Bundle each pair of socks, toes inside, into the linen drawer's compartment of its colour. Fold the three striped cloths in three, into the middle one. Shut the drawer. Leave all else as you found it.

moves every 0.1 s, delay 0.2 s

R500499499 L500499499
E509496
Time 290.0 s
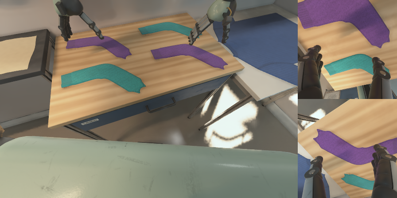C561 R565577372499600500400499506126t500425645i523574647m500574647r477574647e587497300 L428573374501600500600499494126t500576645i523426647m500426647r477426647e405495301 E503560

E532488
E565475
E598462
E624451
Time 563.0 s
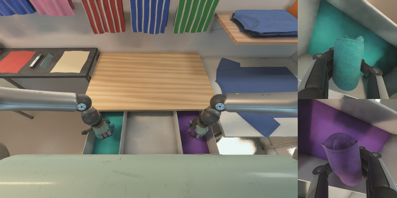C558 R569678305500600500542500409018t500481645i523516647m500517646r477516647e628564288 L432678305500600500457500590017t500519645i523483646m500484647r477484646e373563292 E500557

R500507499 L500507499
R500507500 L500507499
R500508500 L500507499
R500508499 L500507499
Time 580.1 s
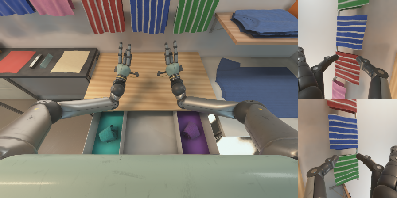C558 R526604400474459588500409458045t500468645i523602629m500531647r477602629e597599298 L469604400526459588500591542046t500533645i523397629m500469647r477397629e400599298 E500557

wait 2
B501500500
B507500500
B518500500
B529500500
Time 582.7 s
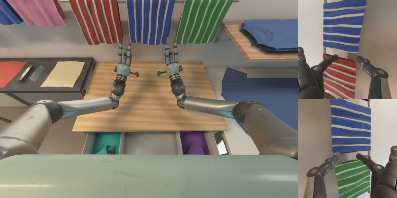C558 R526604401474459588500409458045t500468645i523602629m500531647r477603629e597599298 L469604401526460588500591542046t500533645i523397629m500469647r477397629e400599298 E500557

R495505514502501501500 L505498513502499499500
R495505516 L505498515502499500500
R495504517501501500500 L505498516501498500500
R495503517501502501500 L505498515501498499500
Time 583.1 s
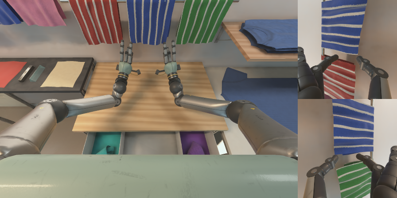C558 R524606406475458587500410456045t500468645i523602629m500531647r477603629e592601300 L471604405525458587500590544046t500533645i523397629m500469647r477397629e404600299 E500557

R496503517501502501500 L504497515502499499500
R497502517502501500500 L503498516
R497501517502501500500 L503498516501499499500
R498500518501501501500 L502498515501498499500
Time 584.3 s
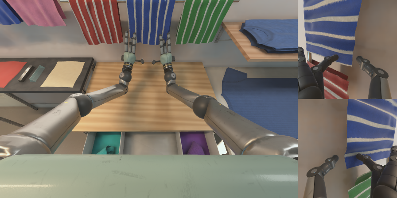C558 R521608430479454586500412453045t500468645i523602629m500531647r477603629e558603306 L474603427521454586500588547046t500533645i523397629m500469647r477397629e427601307 E500557

hold
hold
R501497497 L500498498
hold
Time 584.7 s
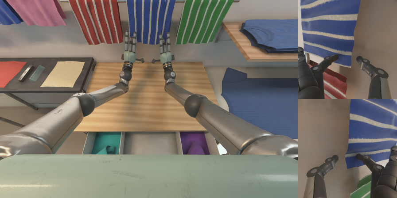C558 R521608432479454586500412453045t500468645i523602629m500531647r477603629e549602307 L474603429521454586500588547046t500533645i523397629m500469647r477397629e430601307 E500557

hold
hold
hold
hold
L501497498
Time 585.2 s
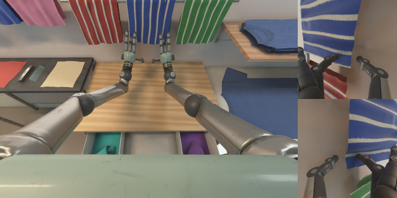C558 R521608432479454586500412453045t500468645i523602629m500531647r477603629e548602307 L474603429521454587500588547046t500533645i523397629m500469647r477397629e430601307 E500557

L501497497
hold
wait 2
R501494497 L500496498
R501492497t500501500 L500495498m500501500
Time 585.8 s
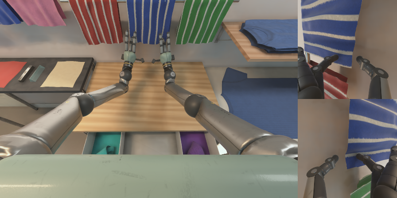C558 R521608432479454586500412453045t500468645i523602629m500531647r477603629e548602307 L474602428521454587500588547046t500533645i523397629m500469647r477397629e429601307 E500557

R503492497m500499500 L500494497t500496499i500502501m500506499r500502501
R502492497t500502500m500498500 L501494497t500498500i500500501m500502500r500500501
R501492497t500503499m500496499r500499501 L500493497t500496499m500505499
R501492497t500508499i500496503m500489498r500497503 L500494497t500492499i500502502m500510498r500502502
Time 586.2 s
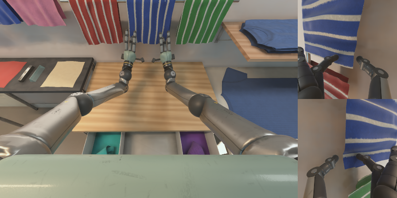C558 R521606432479454586500412453044t500468645i523602629m500530647r477603629e555602308 L474601428521454586500588547042t500531645i523399630m500472646r477399630e427600308 E500557

R501493497t500501500i500501500m500499500r500500501 L500494497t500499500i500499500m500501500r500499500
R501493497t500506499i500499501m500493499r500499501 L500494498m500497501
Rt500498500i500502498m500504501r500501499 L500496498
R501497498i500501499r500501499
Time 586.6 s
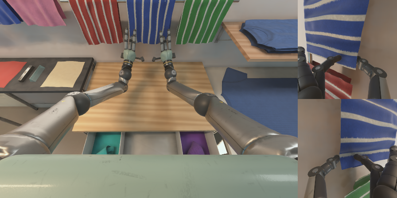C558 R521604432479454586500412453034t500472645i523601630m500524646r477602630e560601308 L474599427521454586500588547033t500527644i523398630m500477646r477398630e425599308 E500557

Rr500504497
Rt500501501m500500501r500503498 Lt500499500m500502500
Rt500505499i500499501m500492498r500501499 Lt500498500m500504499
Rt500512497i500496504m500481494r500497503 Lt500491498i500503503m500514496r500503503
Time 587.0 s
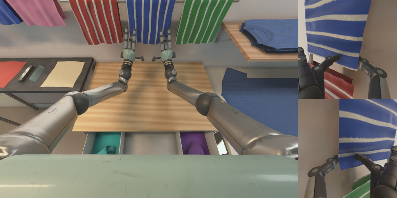C558 R521603432479454586500412453038t500472644i523603629m500527646r477602630e560601308 L474598427521454586500588547039t500529645i523397629m500473647r477397629e424599308 E500557

Rt500518494i500494505m500474490r500493506 Lt500484495i500506505m500524491r500506505
Rt500515496i500494505m500481493r500492507 Lt500478492i500506505m500531486r500506505
Rt500508498i500494505m500492498r500493506 Lt500479492i500506505m500527487r500506505
Rt500502501i500495504m500501503r500494504 Lt500488497i500506505m500511497r500506505
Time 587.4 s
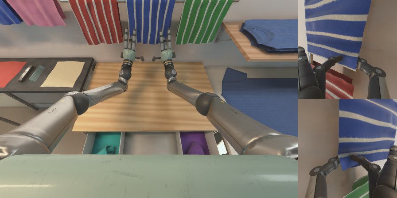C558 R521603432479454586500412453005t500484641i523598633m500507640r477598633e560601308 L474598427521454586500588547011t500519642i523401632m500490641r477401632e424599308 E500557

Rt500499501i500498501m500504503r500499500 L500499497t500495500i500506505m500503502r500506505
R500497497t500494503i500508493m500513506r500510491 Lt500496501i500507505m500500503r500507505
Rt500494503m500513505r500511492 Lt500497501m500499503
Rm500509504r500509493 L500498498t500498501m500498502
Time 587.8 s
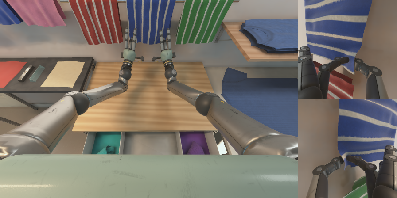C558 R521603432479454586500412453003t500486642i523593636m500507642r477592638e561601308 L474598427521454586500588547000t500513642i523407638m500497641r477407638e424599308 E500557

R501498498 Lt500499501m500498502
Rt500501501m500498501 Lt500500501i500499499m500498501r500499499
Rt500507498i500498502m500488496r500498502 Lt500502501i500494495m500496502r500494495
Rt500515494i500494505m500477489r500495505 Lt500504501i500492494m500493502r500492494
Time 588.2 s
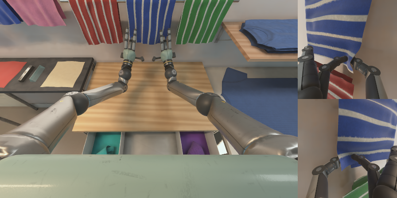C558 R521603432479454586500412453019t500481645i523603629m500518647r477603629e561601308 L474598427521454587500588547001t500512643i523411640m500493644r477411640e424599308 E500557

Rt500517493m500475488r500494505 Lt500505501i500489492m500492502r500489492
Rt500509497i500494505m500489496r500493505 Li500490492r500490492
Rt500504499i500494505m500495499r500494505
Rt500508497i500494505m500490496r500493505 Lt500499500i500497497m500501500r500497497
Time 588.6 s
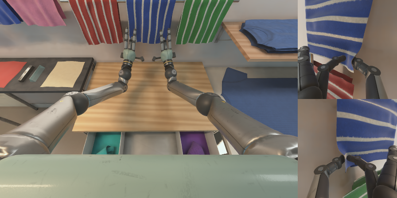C558 R521603432479454586500412453000t500488642i523598633m500505642r477598633e561601308 L474598427521454586500588547011t500515644i523402633m500487646r477402633e424599308 E500557

Rt500508497i500493505m500491496r500493504 Lt500492498i500502501m500512496r500502501
R500498497t500506498m500494498r500494504 Lt500498500i500500499m500502500r500500499
Rt500505499m500496499r500493504 Lt500494498i500501501m500509497r500501501
Rt500503500i500497502m500498500r500493504 Lt500488495i500503503m500516492r500503503
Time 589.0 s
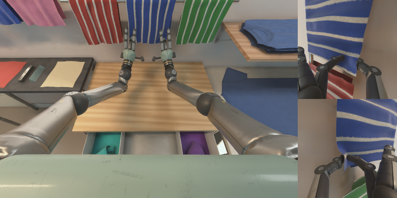C558 R521603432479454586500412453000t500488643i523591639m500505643r477589639e561601308 L474598427521454586500588547005t500513644i523399630m500491645r477399630e424599308 E500557

Rt500502500m500500501r500496502 Li500505504m500517492r500505504
Rt500507497i500499500m500493497 L500499498t500486493i500506505m500520489r500506505
Rt500512495i500501499m500485493r500499500 L500499497t500486494i500506505m500519490r500506505
Rt500519490i500501499m500475485 Lt500479489i500507505m500529481r500507505
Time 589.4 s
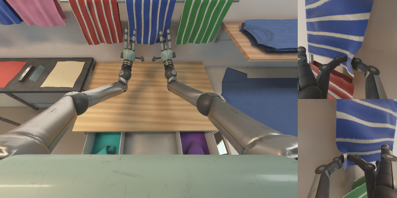C558 R521603432479454586500412453001t500488644i523587641m500507644r477583643e561601308 L474598427521454586500588547000t500510643i523403633m500494644r477403633e424599308 E500557

Rt500526485i500497501m500465475r500498501 Lt500476486i500507504m500534476r500507504
Rt500527484i500496502m500464474r500498501 Lt500475485i500507504m500535475r500507504
Ri500495503r500497501 Li500507504r500507504
Ri500494503r500497501 Li500507504r500507504
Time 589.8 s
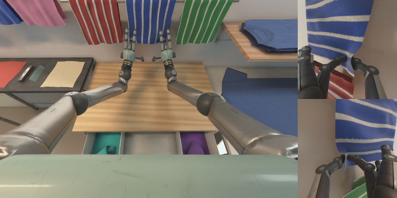C558 R521603432479454586500412453000t500490644i523586641m500506644r477582643e561601308 L474598427521454586500588547000t500509643i523411639m500494643r477411639e424599307 E500557

Rr500498501 Li500507504r500507504
Rr500499501 Li500506503r500506503
Ri500498501 Li500505503r500505503
hold
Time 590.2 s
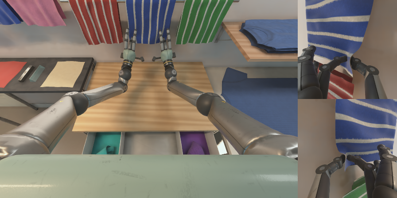C558 R521603432479454586500412453000t500490644i523580644m500506644r477579644e561601308 L474599427521454586500588547000t500509643i523417643m500494643r477417643e424599307 E500557

Li500502501r500502501
Ri500499500 L500498498
hold
hold
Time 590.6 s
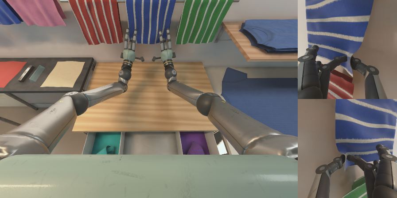C558 R521603432479454586500412453000t500490644i523578645m500506644r477578645e561601308 L474598426521454586500588547000t500509643i523422645m500494643r477422645e424599307 E500557

hold
R501498497
R501497496
hold
hold
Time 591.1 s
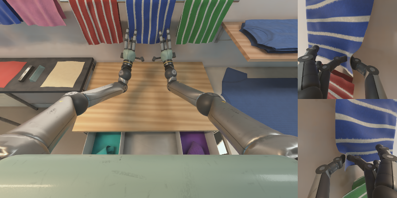C558 R522603431479454586500412453000t500490644i523578645m500506644r477578645e562601308 L474598426521454586500588547000t500509643i523422645m500494643r477422645e423599307 E500557

hold
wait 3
R501497495499500500500 L501498496499500500500
R501495491498500500500 L501497492497500500500
R502491485496500500500 L500494487495500500500
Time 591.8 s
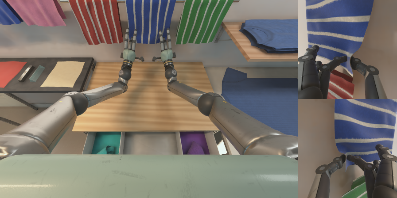C558 R521603431479454586500412453000t500490644i523578645m500506644r477578645e565601308 L474598426521454587500588547000t500509643i523422645m500494643r477422645e423599307 E500557

R502489480494500500500 L500492482493500500500
R502488478493500500500 L501491480491500500500e469487497
R501487478493500500500 L501490480491500501500
R501487479493500500500e530487496 L500489482491500501500
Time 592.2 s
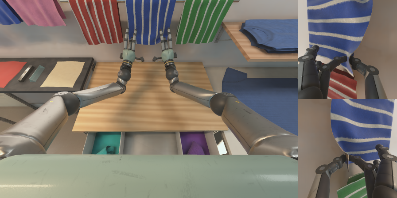C558 R522600425479461590500408460000t500490644i523578645m500506644r477578645e582598306 L474597421520463590500592538000t500509643i523422645m500494643r477422645e410595306 E500557

R501486480493500500500 L500489483490500500500
R501484481492499500500 L501487483490500500500
R501484481490499500500 L501487483491500500500
R501482481489500500500 L500484484491500500500m500535475
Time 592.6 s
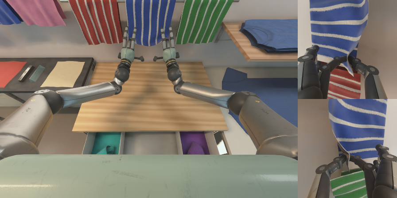C558 R523594416479471593500404470000t500490644i523578645m500506644r477578645e595592304 L474592413520476595500597524000t500508643i523422645m500494644r477422645e399590303 E500557

R501482481489500500500 L500483486490500500500
R501482482489500500500 L500484485490501500500e483483497
R500481483489500500500 L500483485490501500500e484482497
R500481483489500500500 L500482486490500500500e486484497
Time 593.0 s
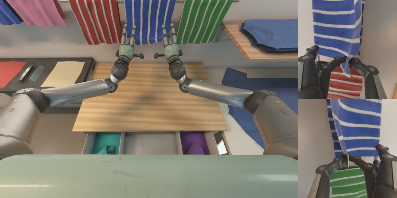C558 R523587408479487597500401487000t500490644i523578645m500505644r477578645e606586301 L475587407520491598500600510000t500507642i523422645m500495644r477422645e391584301 E500557

R500480483489500500500e517480497 L500481486490500500500e487485497
R498480484489499500500 L500482488490500500500e489486497
R501481487489500500500 L500482490491500500500
R500484491492500500500 L500487492494500500500
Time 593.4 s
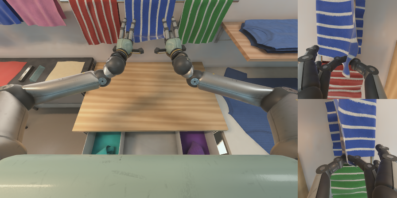C558 R523579402479503598500400503000t500492643i523578645m500504643r477578645e613578300 L475579401520505598500600495000t500507642i523422645m500495644r477422645e385577300 E500557

R501489494495500499500 L499491494496500500500
R500495496
hold
hold
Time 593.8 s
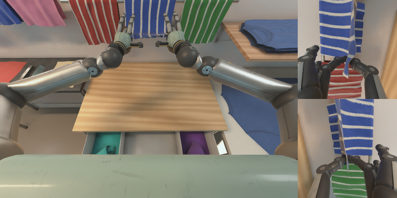C558 R523574398479513597500401514000t500492643i523578645m500504643r477578645e615576299 L475575398520513597500599487000t500507642i523422645m500495644r477422645e384575299 E500557

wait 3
R500500500 L500500499
hold
R500500499
hold
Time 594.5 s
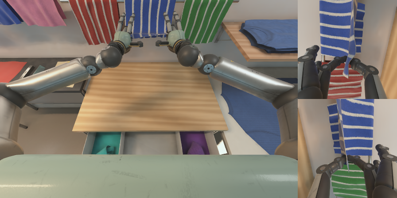C558 R523575398479514597499401514000t500492643i523578645m500504643r477578645e615576299 L475575398520513597500599487000t500507642i523422645m500495644r477422645e384575299 E500557

hold
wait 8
B499500500
B494500500
B485500500
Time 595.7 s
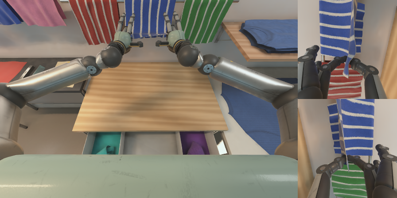C558 R523575398479514597499401514000t500492643i523578645m500504643r477578645e615576299 L475575398520513597500599486000t500507642i523422645m500495644r477422645e384575299 E500557

L500498496500500500500 B475500500
B465500500
B457500500
B450500499
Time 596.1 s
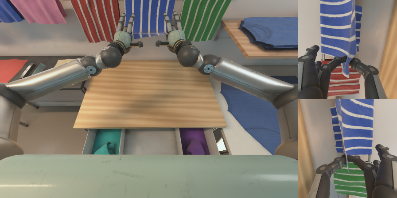C558 R523575397479514597499401514000t500492643i523578645m500504643r477578645e615576297 L475575397520514597500599486000t500507642i523422645m500495644r477422645e384575298 E500557

B445500499
B439500500
L500499499 B435500500
B433500499
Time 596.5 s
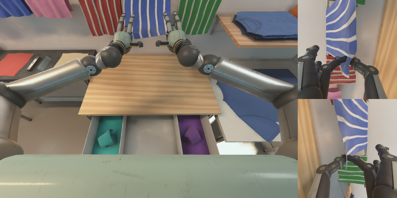C558 R523575398479514597499401514000t500492643i523578645m500504643r477578645e615576301 L475575398520514597500599486000t500507642i523422645m500495644r477422645e384575302 E500557

B431500499
B430499500
B432499500
B436500500
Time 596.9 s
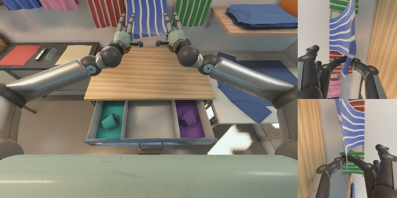C558 R523575398479514597499401514000t500492643i523578645m500504643r477578645e615576299 L475575398520514597500599486000t500507642i523422645m500495644r477422645e384575299 E500557

B441500499
B446500499
B452500500
B460500500
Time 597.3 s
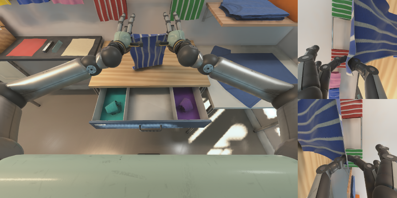C558 R523575399479514597499401514000t500492643i523578645m500504643r477578645e615576299 L475575399520513597500599486000t500507642i523422645m500495644r477422645e384576300 E500557

B468500500
B476500500
B486500500
hold
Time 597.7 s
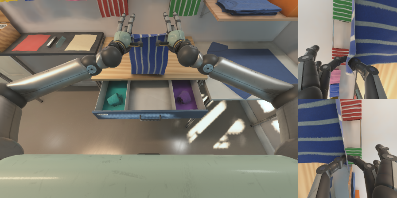C557 R523575399479514597499401514000t500492643i523578645m500504643r477578645e615576300 L475575399520513597500599486000t500507642i523422645m500495644r477422645e384576300 E500557

hold
B500500500
hold
hold
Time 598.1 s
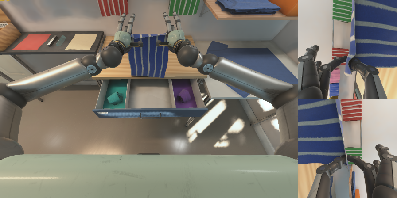C558 R523575398479514597499401514000t500492643i523578645m500504643r477578645e615576298 L475576398520514597500599486000t500507642i523422645m500495644r477422645e384576299 E500557

hold
hold
hold
hold
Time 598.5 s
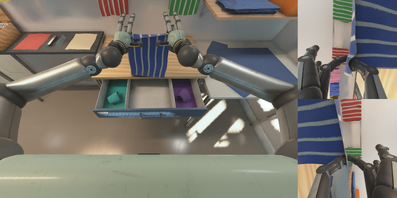C558 R523575398479514597499401514000t500492643i523578645m500504643r477578645e615576299 L475575398520513597500599486000t500507642i523422645m500495644r477422645e384575299 E500557

hold
hold
hold
hold
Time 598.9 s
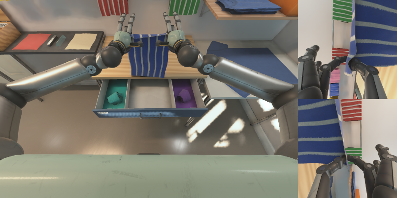C558 R523575398479514597499401514000t500492643i523578645m500504643r477578645e615576299 L475575398520514597500599486000t500507642i523422645m500495644r477422645e384575299 E500557

hold
hold
hold
hold
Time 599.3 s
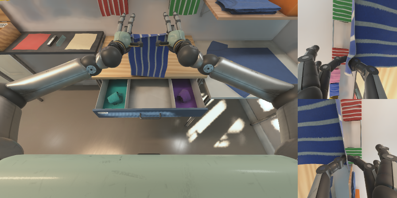C558 R523575398479514597499401514000t500492643i523578645m500504643r477578645e615576299 L475575398520514597500599486000t500507642i523422645m500495644r477422645e384575299 E500557

hold
hold
hold
hold
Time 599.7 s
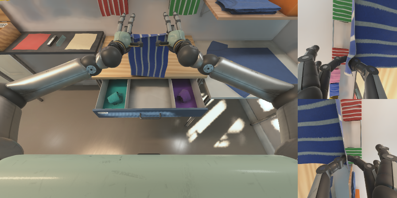C558 R523575398479514597499401514000t500492643i523578645m500504643r477578645e615576299 L475575398520514597500599486000t500507642i523422645m500495644r477422645e384575299 E500557

hold
hold
hold
hold
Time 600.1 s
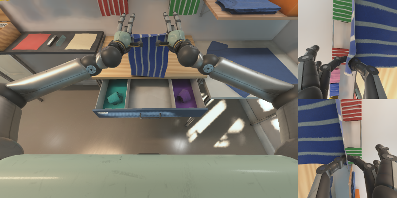C558 R523575398479514597499401514000t500492643i523578645m500504643r477578645e615576299 L475575398520514597500599486000t500507642i523422645m500495644r477422645e384575299 E500557

hold
hold
hold
hold
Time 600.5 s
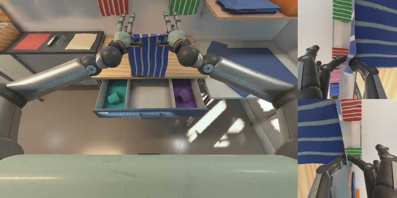C558 R523575398479514597499401514000t500492643i523578645m500504643r477578645e615576299 L475575398520514597500599486000t500507642i523422645m500495644r477422645e384575299 E500557

hold
R500496498 L500496498
R500492497 L500492497
R501487496 L500487495
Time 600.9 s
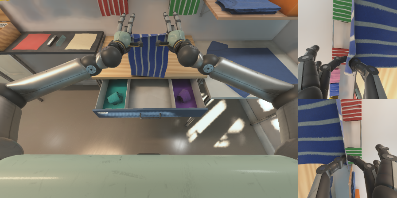C558 R523574398479514597500401514000t500492643i523578645m500504643r477578645e615576299 L475575398520514597500599486000t500507642i523422645m500495644r477422645e384575299 E500557

R501483495 L500483495
R500481494 L500481495
R500481494 L501481494
R500482495 L500482494
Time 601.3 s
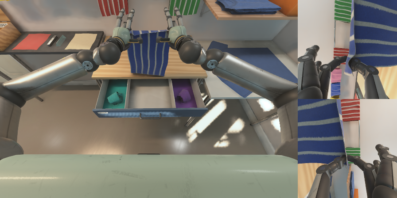C558 R523568397479514597499401514000t500492643i523578645m500504643r477578645e615575299 L475568396520513597500599486000t500507642i523422645m500495644r477422645e384575299 E500557

R500482495 L500482495e503495504
R500482495e498495504 L500482495
R500482495e497495505 L500481495
R500481495e495496506 L501481495
